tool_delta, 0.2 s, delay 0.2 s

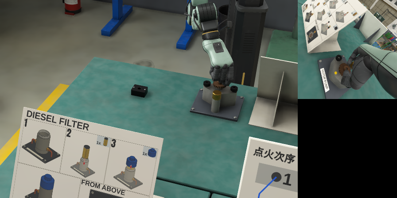R 287 998 1571, -1 100 0, 36 1 -93, 13, tips 22 33 129, 24 79 131, 8 52 86, -13 48 77. Base. Camera 1099, 1 57 82, 100 -2 0

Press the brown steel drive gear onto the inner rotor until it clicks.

R500500454499500500499t500500500i500500500m500500503r500500501 B500500500
